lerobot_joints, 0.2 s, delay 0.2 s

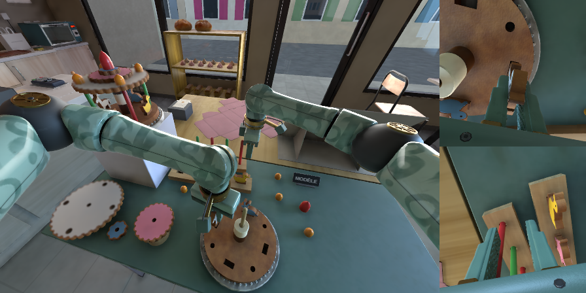R joints 93 17 -86 64 119 -109 7, 603 -113 129, 0 0 -100, -96 27 0, 32. L joints 105 13 -108 113 114 -85 96, 374 9 99, 0 0 -100, 45 89 -1, 12. Torso joints 292. Base. Head 0 41. Camera 169 0 536, 75 0 -66, 0 -100 0
{"right_j1.pos": 93.3, "right_j2.pos": 16.7, "right_j3.pos": -85.7, "right_j4.pos": 63.5, "right_j5.pos": 118.8, "right_j6.pos": -109.0, "right_j7.pos": 7.1, "right_grip.pos": 29, "left_j1.pos": 105.4, "left_j2.pos": 13.2, "left_j3.pos": -108.2, "left_j4.pos": 112.7, "left_j5.pos": 114.1, "left_j6.pos": -85.4, "left_j7.pos": 96.5, "left_grip.pos": 10, "t1.pos": 292.3, "forward.pos": 0.0, "left.pos": 0.0, "turn_left.pos": 0.0, "pan.pos": -0.1, "tilt.pos": 41.2}

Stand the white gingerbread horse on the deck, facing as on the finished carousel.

{"right_j1.pos": 93.3, "right_j2.pos": 16.6, "right_j3.pos": -85.6, "right_j4.pos": 63.4, "right_j5.pos": 118.8, "right_j6.pos": -109.1, "right_j7.pos": 7.0, "right_grip.pos": 29, "left_j1.pos": 104.7, "left_j2.pos": 13.1, "left_j3.pos": -108.5, "left_j4.pos": 112.1, "left_j5.pos": 113.4, "left_j6.pos": -85.2, "left_j7.pos": 96.2, "left_grip.pos": 7, "t1.pos": 292.3, "forward.pos": -0.1, "left.pos": 0.1, "turn_left.pos": 0.0, "pan.pos": -0.1, "tilt.pos": 41.2}
